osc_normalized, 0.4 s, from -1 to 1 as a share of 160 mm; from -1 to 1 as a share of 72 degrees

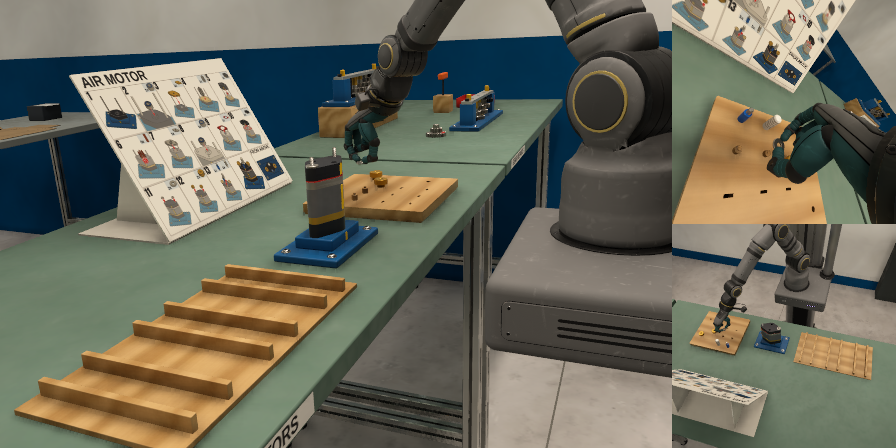R 490 -258 72, 0 -1 -100, 85 -52 0, 5, tips 15 25 90, 16 50 92, 5 37 55. Base. Camera 50 783 306, 41 -86 -29, -91 -42 -5

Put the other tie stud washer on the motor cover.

[-0.091, 0.494, 0.350, 0.000, -0.002, 0.184, 1.00, 0.000, 0.000, 0.000, 0.000, 0.000, 0.000, 0.000, 0.000, 0.000, 0.000, 0.000, 0.000]
